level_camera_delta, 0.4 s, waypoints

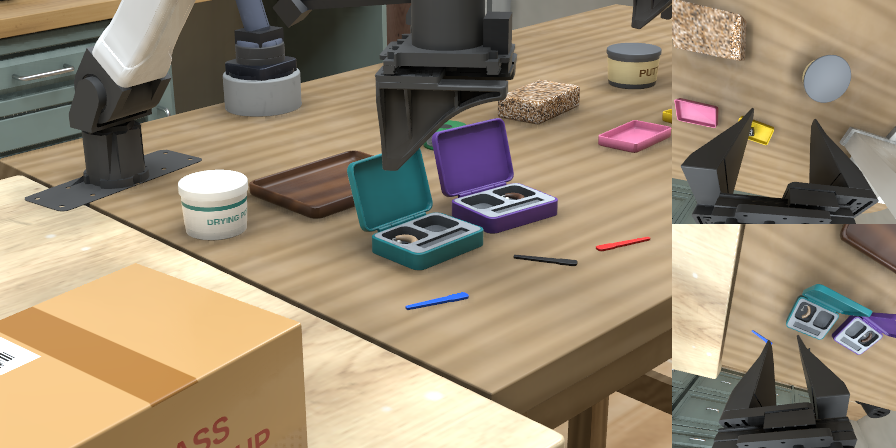R 39 285 880, 0 100 0, 24 0 97, 33. L 385 285 1393, -10 99 6, 66 2 75, 75. Camera 1273, -1 37 93, 100 3 0

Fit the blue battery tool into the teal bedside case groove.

R521527448496454501491
